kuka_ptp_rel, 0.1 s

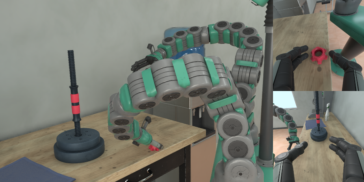R joints 11 -2 29 28 6 17 10, 521 -145 301, 45 80 -41, 87 -49 0, 58, tips 0 -38 145, 12 37 147, -12 37 147. L joints 4 7 29 31 -10 20 -38, 396 66 29, -25 -78 -57, -89 42 -19, 55, tips 0 37 145, 12 -35 147, -12 -35 147. Camera 53 1230 553, 32 -92 -23, -95 -32 -4

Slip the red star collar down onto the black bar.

R: GRIP(57.8)
L: PTP_REL {A1 -0.04, A2 0.07, A3 0.01, A4 0.06, A5 -0.05, A6 -0.13, A7 -0.07}
L: GRIP(55.3)
